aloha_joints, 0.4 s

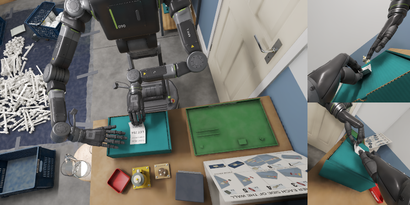R joints 56 34 -49 59 104 -74 -74, 553 -188 942, 3 24 -97, 13 96 24, 30, tips 55 104 74, 27 143 97, 5 153 102, -18 145 98, -39 120 88. L joints 58 14 -94 103 -22 -87 93, 504 -44 975, 67 -4 -75, -74 4 -67, 0, tips 15 -41 124, 21 -52 125, 4 -55 125, -12 -47 121, -28 -51 109. Torso joints 374. Base. Camera 790 110 1776, -43 -6 -90, 10 99 -11
[1.010, 0.253, -1.633, 1.797, -0.387, -1.514, 1.628, 0.00, 0.015, -0.041, 0.124, 0.021, -0.052, 0.125, 0.004, -0.055, 0.125, -0.012, -0.047, 0.121, -0.028, -0.051, 0.109, 0.980, 0.593, -0.848, 1.032, 1.820, -1.299, -1.300, 0.31, 0.055, 0.104, 0.074, 0.027, 0.143, 0.097, 0.005, 0.153, 0.102, -0.018, 0.145, 0.098, -0.039, 0.120, 0.088, 0.374, 0.000, 0.000, 0.000]

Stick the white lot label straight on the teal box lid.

[1.010, 0.252, -1.633, 1.797, -0.387, -1.514, 1.628, 0.00, 0.015, -0.048, 0.121, 0.020, -0.045, 0.122, 0.004, -0.053, 0.124, -0.012, -0.046, 0.120, -0.028, -0.051, 0.109, 0.967, 0.542, -0.902, 1.037, 1.811, -1.208, -1.280, 0.31, 0.055, 0.104, 0.074, 0.027, 0.143, 0.097, 0.004, 0.153, 0.102, -0.017, 0.144, 0.098, -0.040, 0.123, 0.085, 0.374, 0.000, 0.000, 0.000]
